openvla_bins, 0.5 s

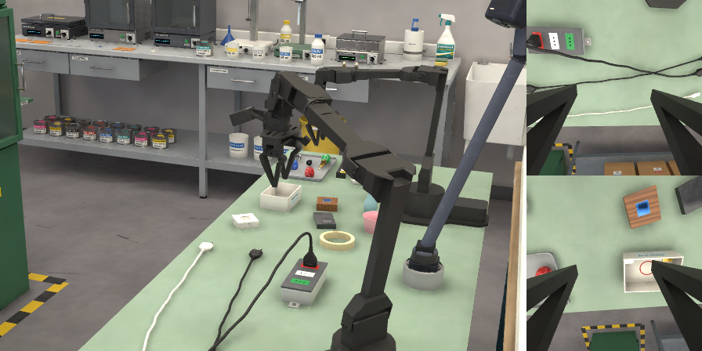R 173 -113 2394, -2 94 34, -36 31 -88, 66. L 32 4 1620, -7 96 28, -34 24 -91, 66. Camera 860, 2 -95 -32

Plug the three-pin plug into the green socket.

128 128 128 128 128 128 255 137 131 144 131 125 133 229
